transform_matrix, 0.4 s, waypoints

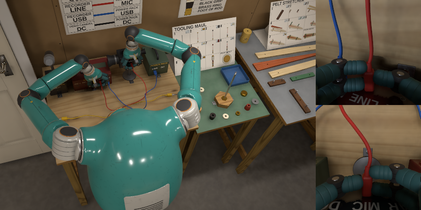R 504 -141 133, 0 0 -100, -8 100 0, 6, tips 0 -14 129, 12 9 130, -12 10 131. L 505 29 36, 5 -36 -93, 5 93 -36, 6, tips 0 13 129, 12 -9 129, -12 -11 131. Base. Camera -506 159 1300, 52 -25 -82, -32 -94 8
right matrix: -0.997 -0.076 0.002 0.504 -0.076 0.997 -0.003 -0.141 -0.002 -0.003 -1.000 0.133; gripper: 0.006; thumb: 0.000 -0.014 0.129; index: 0.012 0.009 0.130; middle: -0.012 0.010 0.131
left matrix: -0.998 0.047 0.051 0.505 0.025 0.932 -0.362 0.029 -0.064 -0.360 -0.931 0.036; gripper: 0.006; thumb: 0.000 0.013 0.129; index: 0.012 -0.009 0.129; middle: -0.012 -0.011 0.131
base: 0.000 0.000 0.000

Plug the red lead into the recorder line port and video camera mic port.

right matrix: -0.997 -0.071 0.006 0.502 -0.071 0.997 -0.002 -0.141 -0.006 -0.002 -1.000 0.133; gripper: 0.000; thumb: 0.000 -0.009 0.126; index: 0.012 0.006 0.128; middle: -0.012 0.005 0.128
left matrix: -0.998 0.044 0.054 0.503 0.022 0.932 -0.363 0.029 -0.066 -0.361 -0.930 0.036; gripper: 0.000; thumb: 0.000 0.009 0.126; index: 0.012 -0.006 0.128; middle: -0.012 -0.006 0.128
